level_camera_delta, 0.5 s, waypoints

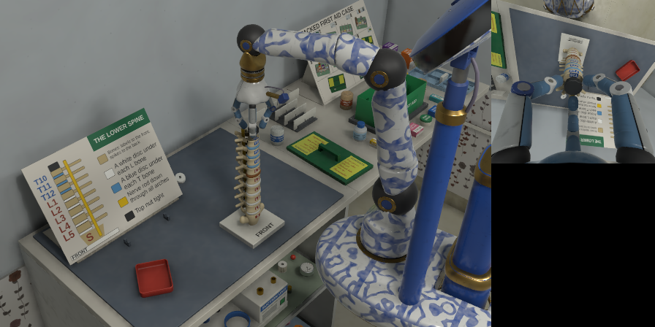R 13 933 1372, 1 100 -1, -88 0 -48, 37, tips 0 -27 146, 23 13 147, -23 13 147. Base. Camera 2102, 0 61 79, 100 1 0

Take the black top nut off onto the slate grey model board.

R500500500501617500499t500500500i500500500m500500500 B500500500
